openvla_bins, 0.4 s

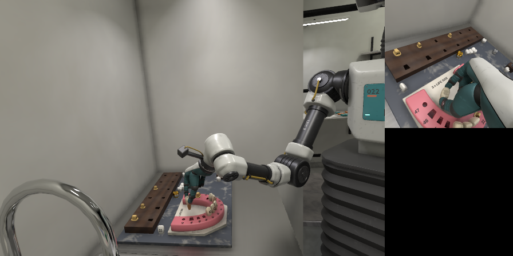R -13 232 770, -20 98 8, -35 -15 92, 9, tips 15 30 124, 15 62 125, 7 45 64, -10 42 56, -22 41 51. Base. Camera 486, -9 -98 -19

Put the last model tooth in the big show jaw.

149 136 110 131 159 134 0 128 128 128 128 128 128 128 128 128 128 128 128 128 128 128 128 128 128
